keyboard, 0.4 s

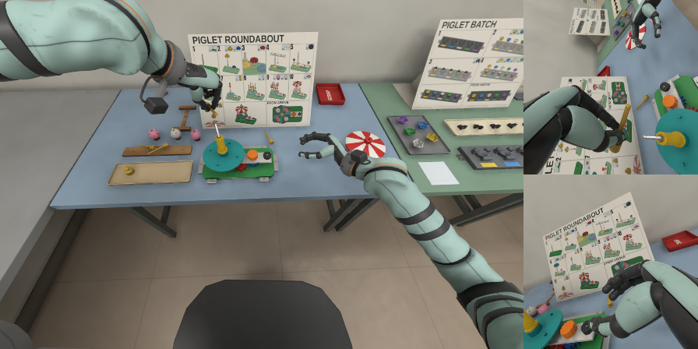R 113 384 338, -92 34 19, 20 0 98, 34, tips 13 16 105, 20 63 106, 6 63 106. L -119 272 363, -13 96 25, -86 1 -52, 0, tips 13 -33 104, 13 -46 106, 5 -37 55. Base. Head 1 46. Camera 519, 0 84 55, 100 0 0

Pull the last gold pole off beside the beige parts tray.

L> a30 f1 s2 k12 q6 l9 thumb 0 4 1 index 0 -3 1
